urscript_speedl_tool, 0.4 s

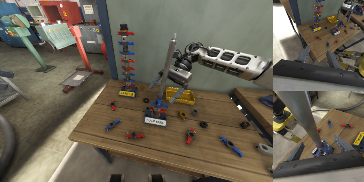R 105 265 285, -61 65 -46, -61 0 80, 101. L -372 145 213, 63 64 44, 57 0 -82, 56. Base. Head 0 42. Camera 449, 0 66 75, 100 0 0

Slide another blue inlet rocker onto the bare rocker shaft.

speedl(in_tool([0.002, -0.002, 0.003, -0.54, 0.01, 0.44]), a=5) # right
rq_move(21) # right
speedl(in_tool([0.000, 0.000, 0.000, 0.00, 0.00, 0.00]), a=5) # left
rq_move(125) # left
set_base([0.000, 0.000, 0.000])
set_head([0.00, 0.00])
